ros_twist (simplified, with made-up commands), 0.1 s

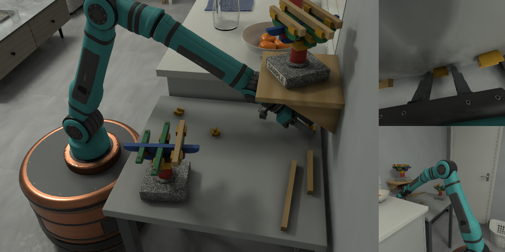R 974 -183 18, 79 -10 -60, 13 99 0, 40. Base. Camera 762 -1138 805, -15 76 -64, 99 14 -7

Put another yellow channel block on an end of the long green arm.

twist: {linear: {x: 0.000, y: 0.000, z: 0.000}, angular: {x: 0.00, y: 0.00, z: 0.00}}
gripper: {position: 0.040}
cmd_vel: {linear: {x: 0.000, y: 0.000}, angular: {z: 0.00}}
